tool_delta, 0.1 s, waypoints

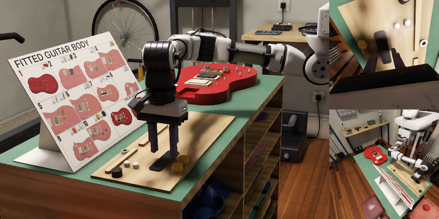R -21 414 921, 0 100 1, -89 -1 46, 40. Base. Camera 1335, -2 32 95, 100 5 0

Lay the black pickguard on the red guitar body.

R499499511500500501500 B500499500
